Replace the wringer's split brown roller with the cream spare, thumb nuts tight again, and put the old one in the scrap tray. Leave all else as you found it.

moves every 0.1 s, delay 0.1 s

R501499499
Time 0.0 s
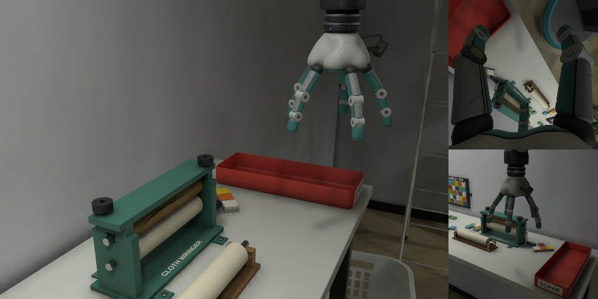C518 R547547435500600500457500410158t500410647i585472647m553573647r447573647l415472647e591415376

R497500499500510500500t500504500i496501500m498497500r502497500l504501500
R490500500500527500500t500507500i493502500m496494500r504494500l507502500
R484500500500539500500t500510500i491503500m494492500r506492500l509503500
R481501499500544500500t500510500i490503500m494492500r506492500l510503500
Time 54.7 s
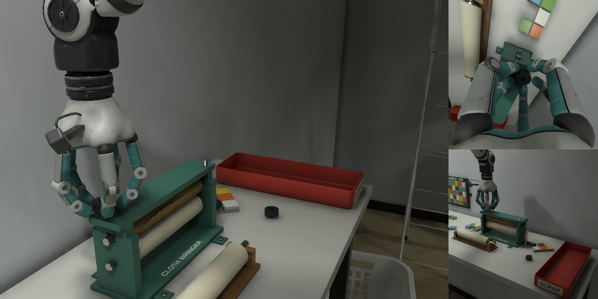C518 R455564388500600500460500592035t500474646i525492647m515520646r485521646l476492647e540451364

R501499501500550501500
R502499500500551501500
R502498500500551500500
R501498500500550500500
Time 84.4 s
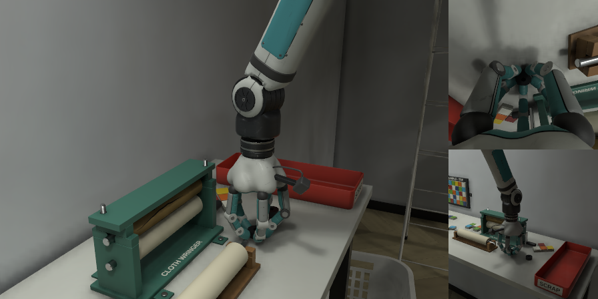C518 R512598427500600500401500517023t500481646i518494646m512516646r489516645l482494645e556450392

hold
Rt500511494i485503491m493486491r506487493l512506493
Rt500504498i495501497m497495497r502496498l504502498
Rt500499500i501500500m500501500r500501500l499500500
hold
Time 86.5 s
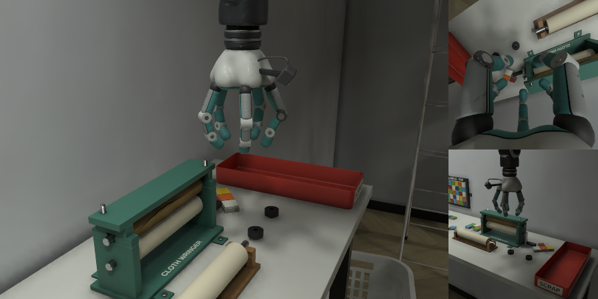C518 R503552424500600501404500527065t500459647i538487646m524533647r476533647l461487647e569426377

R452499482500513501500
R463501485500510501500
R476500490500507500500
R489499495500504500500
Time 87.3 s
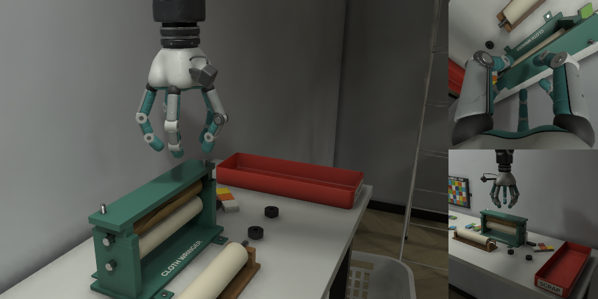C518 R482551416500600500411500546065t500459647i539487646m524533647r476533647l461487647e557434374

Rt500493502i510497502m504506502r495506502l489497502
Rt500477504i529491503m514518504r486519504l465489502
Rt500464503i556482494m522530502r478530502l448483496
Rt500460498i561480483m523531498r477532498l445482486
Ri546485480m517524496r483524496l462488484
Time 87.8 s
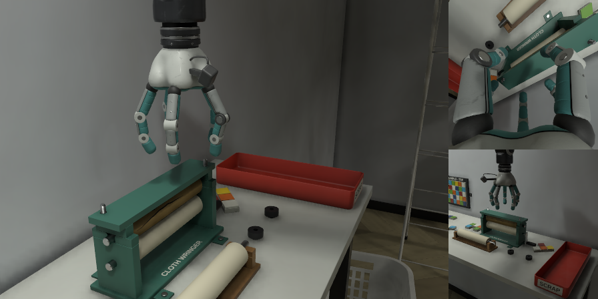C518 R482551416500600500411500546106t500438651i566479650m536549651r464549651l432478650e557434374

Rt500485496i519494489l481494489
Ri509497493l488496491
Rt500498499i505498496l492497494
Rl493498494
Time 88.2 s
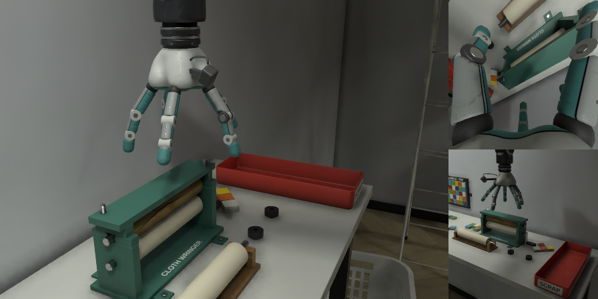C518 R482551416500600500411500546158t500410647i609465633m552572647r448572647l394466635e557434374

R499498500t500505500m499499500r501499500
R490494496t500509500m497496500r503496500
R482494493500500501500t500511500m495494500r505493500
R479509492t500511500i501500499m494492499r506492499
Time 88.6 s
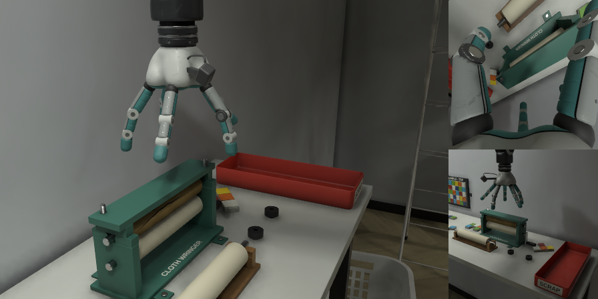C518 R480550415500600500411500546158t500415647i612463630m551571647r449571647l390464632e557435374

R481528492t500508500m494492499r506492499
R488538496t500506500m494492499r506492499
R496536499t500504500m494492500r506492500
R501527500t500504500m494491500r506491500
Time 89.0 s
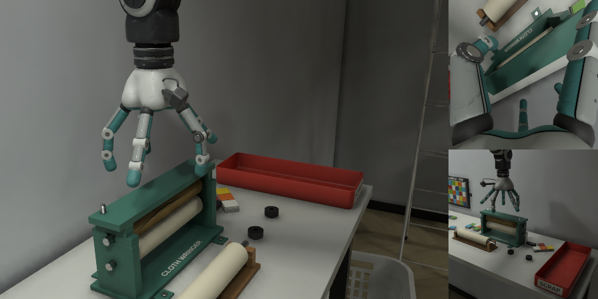C518 R471560412500600500411500546133t500426647i611464631m544561647r456560646l391465632e550443374

R502517500t500506500m494491500r506491500
R502507500t500507500m493490500r507490500
Rt500508500m493490500r507490500
Rt500508500m493490500r507490500
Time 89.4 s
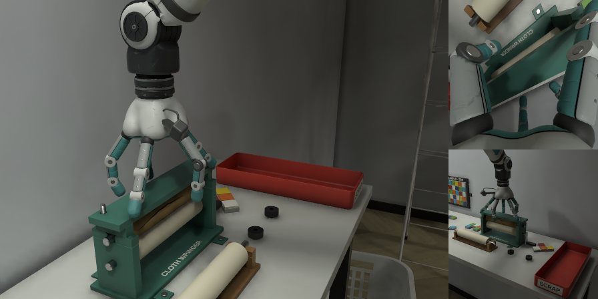C518 R471569412500600500411500546111t500433647i611464631m536550646r464550646l391465632e547448375

Rt500508500m494491500r506491500
Rt500508500m497496500r503496500
Rt500508500m498497500r502497500
Rt500505500
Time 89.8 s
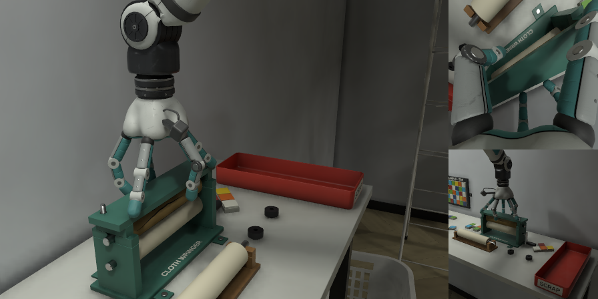C518 R471569412500600500411500546088t500443647i611464631m529540647r471540647l391465632e547448375

Rt500505500
Rt500505500m499499500r501499500
Rt500506499i501500499m497496499r503496499l497499497
Rt500502500i502499498m499498500r501499500
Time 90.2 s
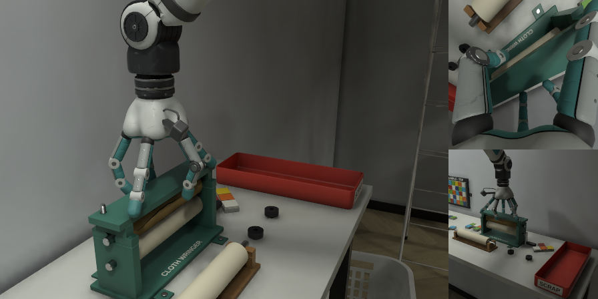C518 R471569412500600500411500546082t500450647i611464631m528539647r472539647l391465632e547448375

Rt500503500m497496500r503497500
Rt500506500i502499498m496495500r504495500
Rt500509500m494492500r506492500
Rt500511500m494491500r507491500
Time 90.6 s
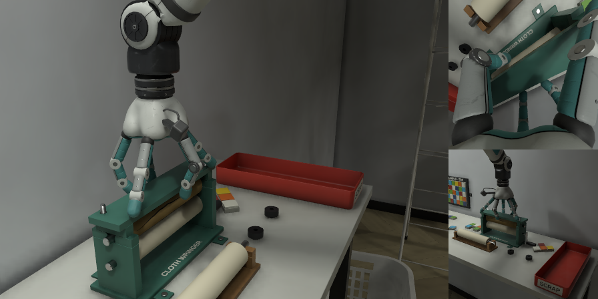C518 R471569412500600500411500546072t500455647i612463630m525535646r474535646l391465632e547448375

Rt500511500m498497500r506491500
Rt500502499r501498499
Rt500510496i498501502m495492497r504493497l499499499
Rt500518492i495502504m490485493r508486493l502500501
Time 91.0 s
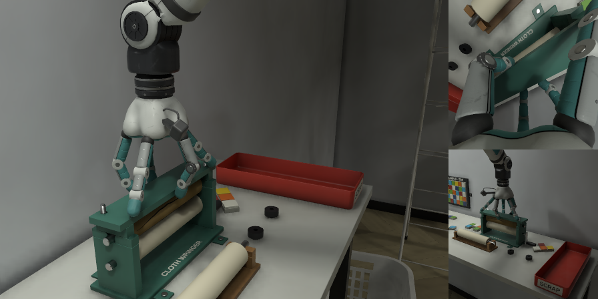C518 R471569412500600500411500546060t500462647i613463629m522531647r479531647l391465632e547448375

Rt500521491i493503506m489483492r510484492l505501504
Rt500522490i494502505m489483492r510483492l506502505
Ri494502505m491483493r509483493l505502504
R501491500t500521491i494502505l505502504
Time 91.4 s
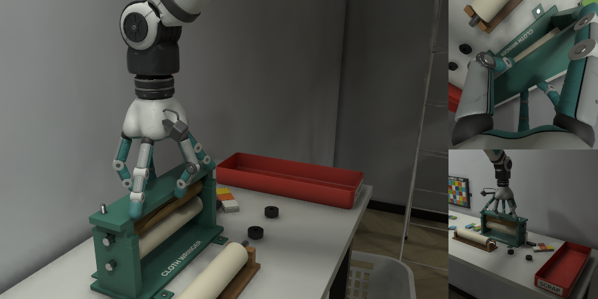C518 R471569412500600500411500546055t500464646i607465634m519530646r481530646l395465636e547448375

R501480500m493482493r507482493
R501469500i494502505
R502462500
R509461501
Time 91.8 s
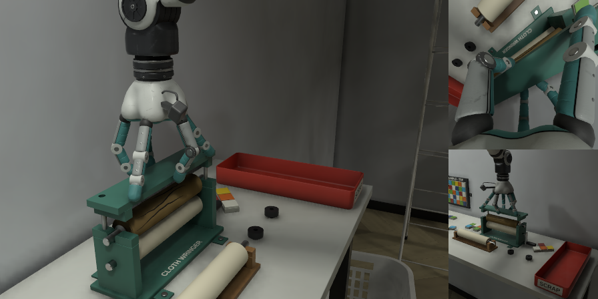C518 R471560412500600500411499546055t500464646i604466637m519530646r481530646l396465637e549444374

R518462503m494482494r506482494l504503503
R531477505
R544497507
R551512508m495481493r505481493l505503504
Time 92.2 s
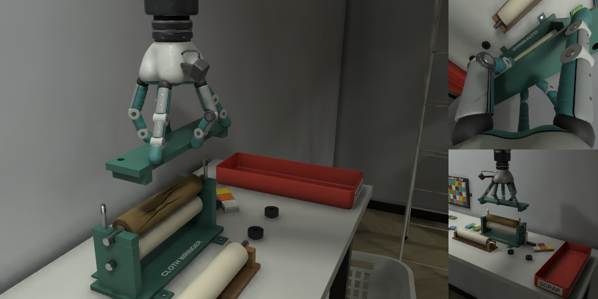C518 R481549413499600500411499546055t500463646i602466638m519529646r481530646l396465637e557433372

R553518508
R554522508
R554522508
R554522508r504481493l504503503
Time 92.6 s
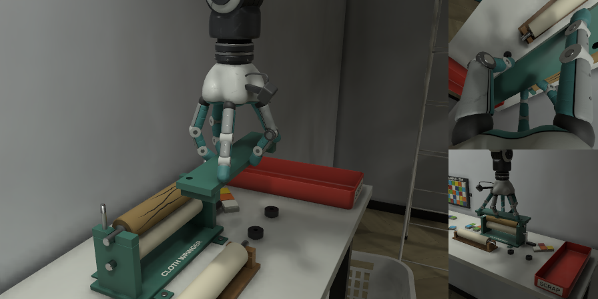C518 R504558417499600500411499546055t500463646i601466639m520529646r482529646l397465637e566427374

R554522507
R551526507
R546532507500500499500t500523490m495481492r503480492l505503504
R534540504
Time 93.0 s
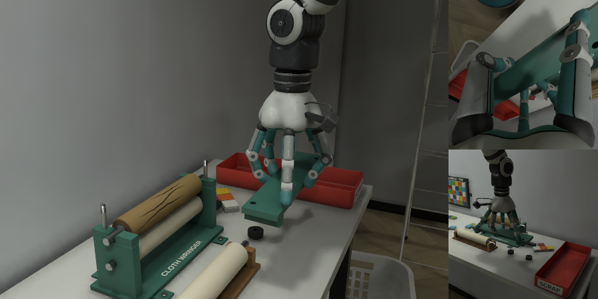C518 R527570420499600500411499546055t500463646i601466639m520529646r482529646l397465637e572425379

R521546502r502480493l506503504
R511543501t500522490m496481493l504503503
R504534500
R501522500r501481493l506504504
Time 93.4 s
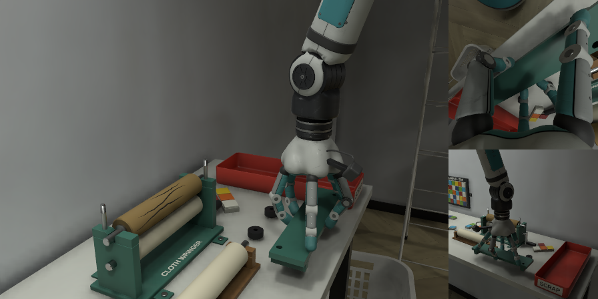C518 R535590421500600500411500546055t500463646i601466639m520528646r481529646l397465638e568435389

R501513499
R501505499
Rt500523490m496482493r500481493l506504504
hold
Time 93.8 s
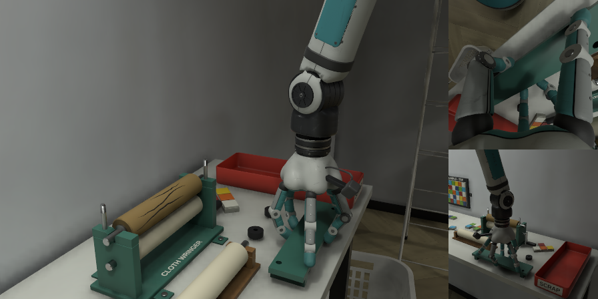C518 R535595421500600499411500546055t500462646i602466639m520528646r481529646l399465638e565440392

hold
R501501500t500516494i500501500m496489496r503489496l504502503
Rt500504499i500501500m499497499r500497499l501501501
Rt500499500i500500501m501500500r499500500l500500501
Rm501500500r499500500
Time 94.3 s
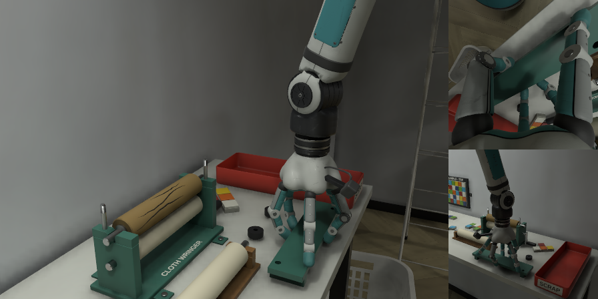C518 R535595422500600499411500546057t500462647i602466639m520529646r482530646l399465638e565440392

Rt500499500m501500500r499500500l500501500
R501500499t500499500i499500501r499500500l499500499
Rt500496500m502502500r497502500
R501498500t500493500i503499498m506506500r493506500l497500498
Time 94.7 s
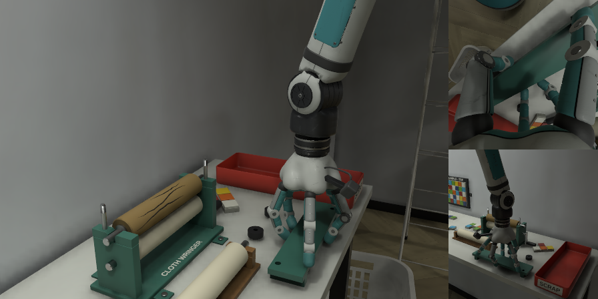C518 R535596421500600499411500546060t500460647i603465637m521531647r481532646l398465638e565440392

R501489500t500495500i503500498m507507500r492506500l493499495
R501476500t500498500i510498491m504504500r495504500l492499494
R500462500i505499496r498501500l493499494
R498452500i504499496
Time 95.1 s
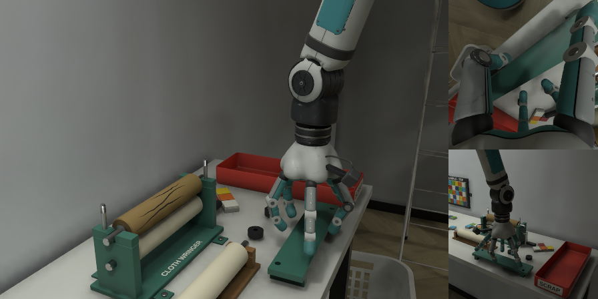C518 R535589422500600500411500546075t500455647i607465634m527536647r473537646l391464632e567436390

R490449498i504499496l497500497
R479451496l496499496
R466461494i504499496l498499498
R455472494
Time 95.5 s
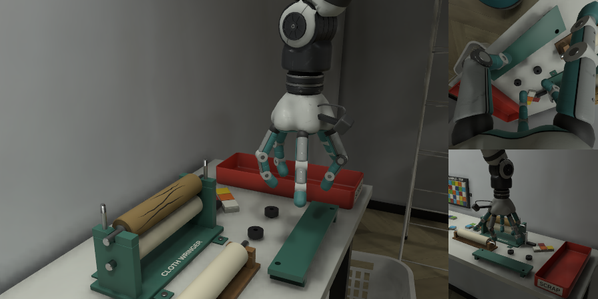C518 R528567420500600500411500546075t500455647i608465634m527536647r473537646l390464632e574424380

R449480493l497499498
R447484492l496499496
R447485492l497499497
R448485492i504499497
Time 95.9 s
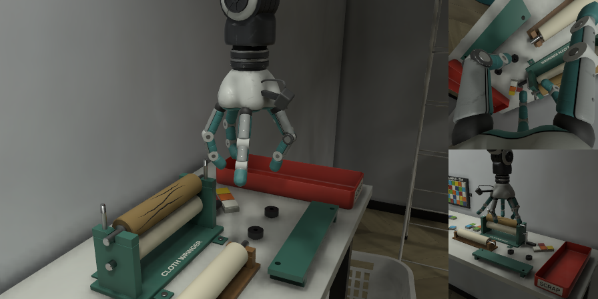C518 R505559417501600500411500546075t500455647i608465634m527536647r473537646l388464630e568426375

R448485492
R448488492
R453499493i503499497
R461512494
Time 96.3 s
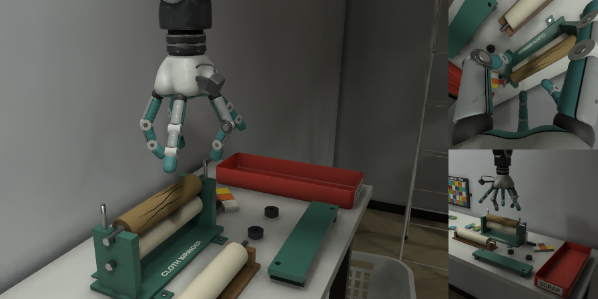C518 R481554413501600500411500546075t500455647i611464631m527536647r473537646l387463629e558433373

R474527497
R488537499
R497537500
R501531500
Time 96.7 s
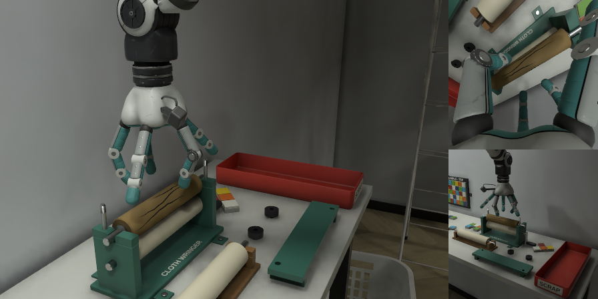C518 R471567412501600500411501546075t500455647i613464629m527536647r473537646l387463629e548446375

R502523500
R502515500
R501507500
hold
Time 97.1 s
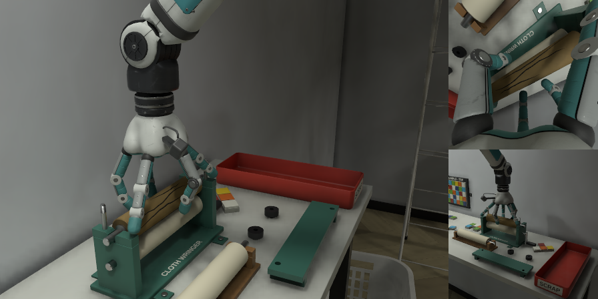C518 R471576412500600500411500546075t500455647i613464629m527536647r473537646l387463629e545452376

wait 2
Rt500504500m497497500r502497500
Rt500508500m495494500r504495500
Rt500510500m494492500r506492500
Rt500511500m493491500r506491500
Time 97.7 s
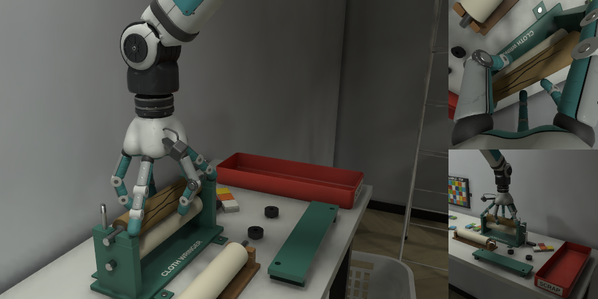C518 R471576412500600500411500546069t500458647i613464629m525534647r475535646l387463629e545452376

Rt500511500m493491500r507490500
Rt500511500m493490500r507490500
Rt500506500m494491500r507490500
Rt500502499m499498499r500499500
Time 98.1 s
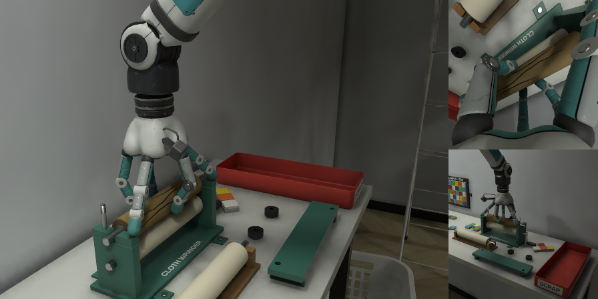C518 R471576412500600500411500546043t500471647i613464629m517524647r482524647l387463629e545452376

Rt500510495i498500502m496493496r504495497l502501502
R502498501t500519490i494502505m492488492r508489492l506502505
R501486501t500524487m489483490r511484490
R501473501i494502505l506502505
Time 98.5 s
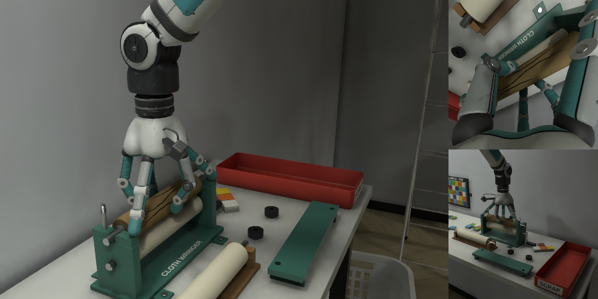C518 R471576412500600500411500546040t500472647i611464631m516523647r484523647l389464631e545452376

R502459501i494502505l506502505
R505451503500502500500i494502505r508484492l506502505
R513450514500508500500i494502504l506502504
R523457526500515500500i494502504l506502504
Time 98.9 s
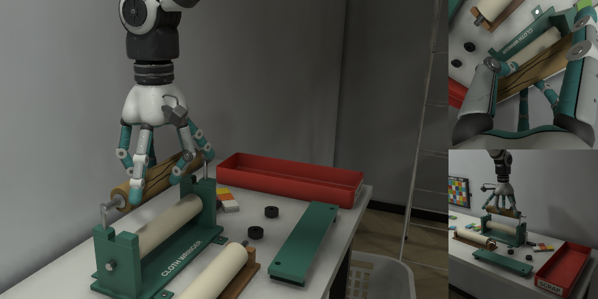C518 R472561412500600500412500547039t500473646i604466637m516523647r485523646l396466637e550443374

R532473538500521500500i494502504m490483491l506502504
R538489544499525500500i494502504l507502504
R539502546499527500500m491483491l507502504
R539509545500527500500
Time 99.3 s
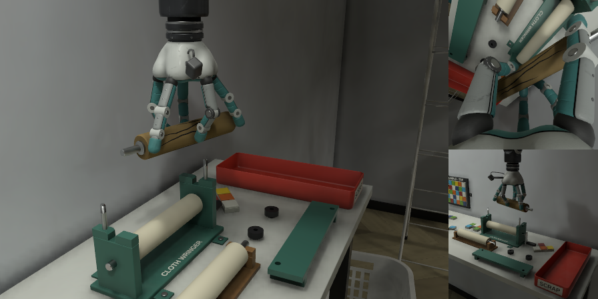C518 R484549427500600500429500571039t500473646i597469642m515523646r485523646l403469641e559436379

R539513544501526500500l504502502
R539515543501525500500
R538517543500525500500
R537518543500525500500m491482491r507483492l502501501
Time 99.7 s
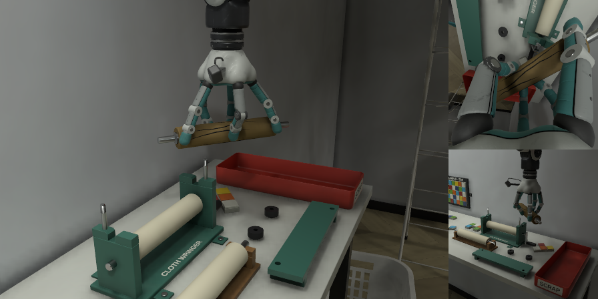C518 R501556447499600500463500593039t500473646i594470643m515523646r485523646l409470644e565438389

R537519542500525499500
R538519542500525499500
R538519542501525500500
R537519541501525500500
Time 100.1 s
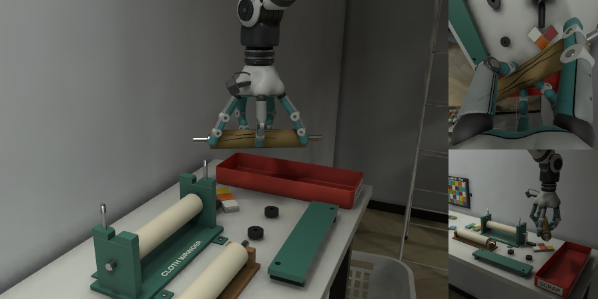C518 R517565466500600499501501600039t500473646i594469643m515522647r485523646l409470644e570445401

R534519539500523500500
R531518535500521500500
R524515526501516500500m492482490r507483491
R515511516501510500500
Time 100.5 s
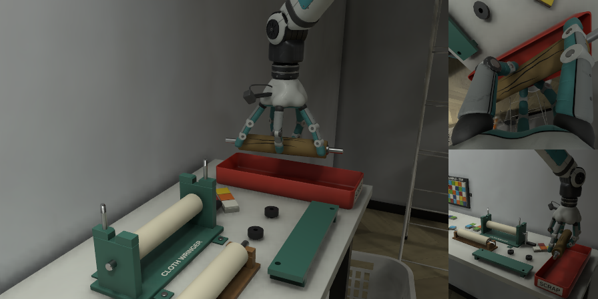C518 R532575484500600499536501593039t500473646i594469643m515522647r484523646l409470644e575455411

R506504506
R502499501501501500500
hold
hold
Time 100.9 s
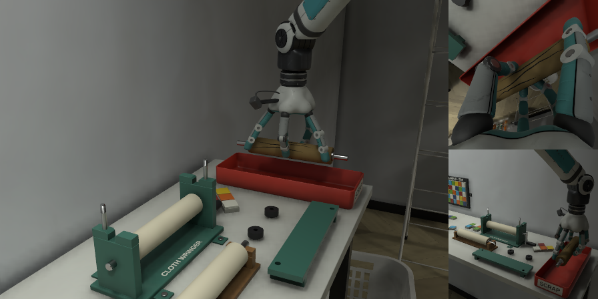C518 R536578489500600500545501589039t500473647i594469643m515522646r485522646l409470644e577459414

Rt500522489m493482491r506482492
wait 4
R500497497
R499497497
hold
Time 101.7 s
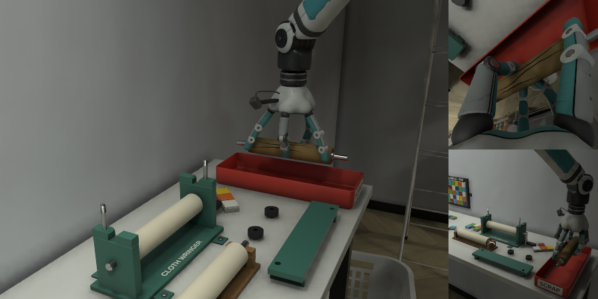C518 R536578489500600500545500589039t500472647i594469643m516522646r484522646l410470644e577459414

hold
hold
R501509498t500523488m494482491r505482491
R501522498500501500500
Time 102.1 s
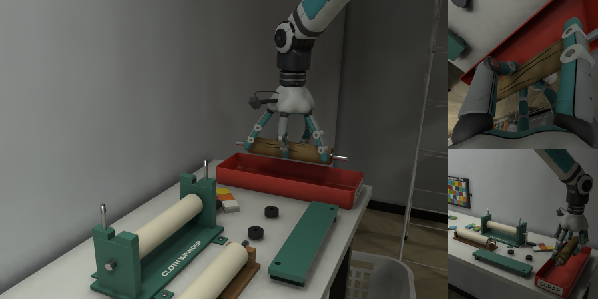C518 R536579489500600500545500589039t500472647i594469643m516522646r484522646l410470644e577459414

R501531498
R501531499
R501524499
R501514499
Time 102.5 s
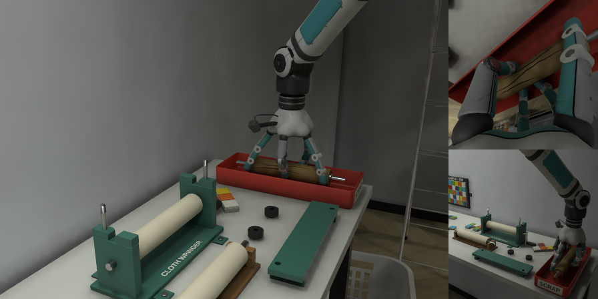C518 R536593488500600499546500589039t500472647i594469643m516522646r484522646l410470644e575467417

R500505499
hold
hold
R501500498t500512495m497490496r503491496l501501500
Rt500499500m500499500r500499500l500500501
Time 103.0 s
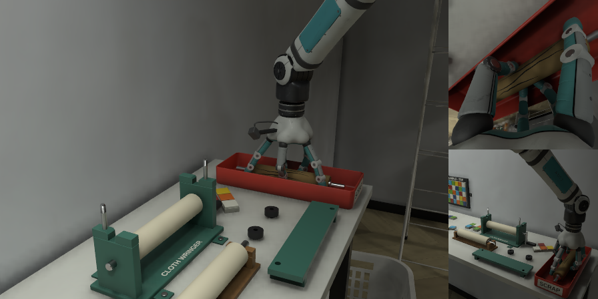C518 R536596489500600500546500589038t500472647i594469643m516522646r484522646l410470644e575471417

Rm500501500r499500500l499500500
R501500499r499500500l500501500
Rt500500499m501500500r499501500l499500499
R501499499t500499500m501500500l500500499
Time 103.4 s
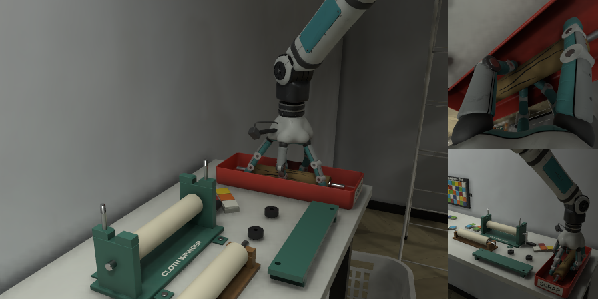C518 R536596488500600500546500589042t500470647i594469643m516524647r484524646l409470644e575471417

Rt500495500i501500499m504504500r497504500l499500500
R500497499t500492500i509497494m506507500r494507500l489497494
R500487499t500494500i513496491r495506500l484496490
R500475499t500498500i513496491m503503500r497503500l484496489
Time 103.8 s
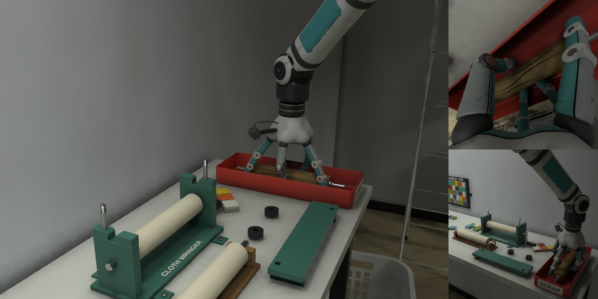C518 R536595488500600500546500589054t500464647i598468641m520528647r480528646l403468641e575470417

R501469499500499500500i510497492l489497492
R501469498500497500500i507498494l493498494
R499466495500492500500i504499496
R496463488500487500500m499500500l498499497
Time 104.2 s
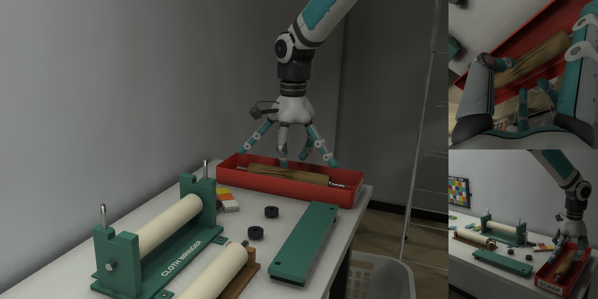C518 R536582488500600500542500591058t500464647i609464633m522530647r478530646l390464632e576462415

R490461475500481500500i504499496l496499496
R485463462500476500500l498499498
R481472452500476500500i504499496
R479482447500477500500l498499498
